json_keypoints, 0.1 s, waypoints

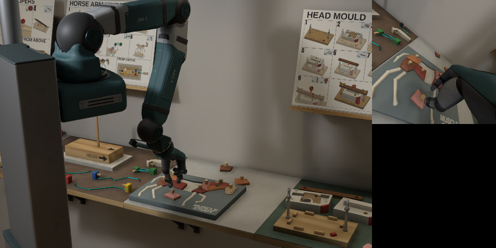R 385 107 74, 0 0 -100, 96 27 0, 10, tips 15 29 124, 15 65 125, 6 43 74. Camera -473 -1338 820, 50 80 -31, 84 -54 -2
{"arm": {"points": [384.7, 107.0, 194.2, 370.2, 102.6, 74.2, 399.4, 110.9, 74.2], "thumb": [14.9, 29.0, 124.0], "index": [15.2, 65.4, 125.1], "middle": [6.5, 43.4, 74.2]}}

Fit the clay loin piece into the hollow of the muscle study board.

{"arm": {"points": [383.0, 108.4, 190.2, 368.5, 103.6, 70.2, 397.7, 112.1, 70.2], "thumb": [14.9, 29.0, 124.3], "middle": [6.4, 43.5, 74.4]}}
